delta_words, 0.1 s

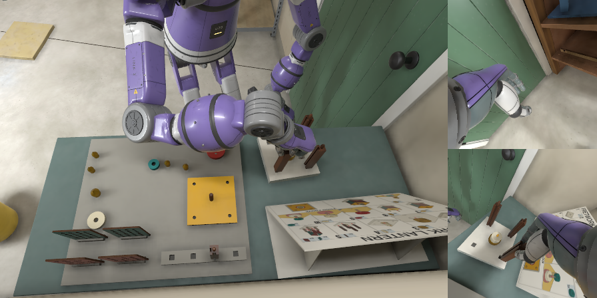R 180 585 301, -2 100 -1, 99 2 11, 7, tips 15 30 124, 16 60 125, 7 44 63, -10 42 56. L 321 1101 722, -8 100 2, -97 -8 24, 40, tips 15 -19 124, 21 -74 125, 4 -74 125, -12 -75 122. Base. Camera 1572, 2 89 46, 100 -2 0

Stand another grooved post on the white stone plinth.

R right 3 down 8 away 6 ccw 1 close 7t501513497i502489496m500500500r500500500 L open 1t500500500m500500500r500500500
